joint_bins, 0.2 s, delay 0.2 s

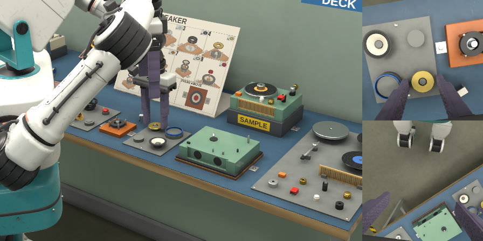R joints 134 2 -96 75 -46 98 -106, 369 50 1120, 0 0 -100, 0 100 0, 128. L joints -41 131 22 103 117 -59 71, 442 360 852, 0 0 -100, -68 74 0, 54. Torso joints 286. Camera 135 -1271 1684, 21 87 -45, 97 -23 0

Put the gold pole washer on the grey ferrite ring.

128 128 128 128 128 128 128 255 128 128 128 128 128 128 128 108 128
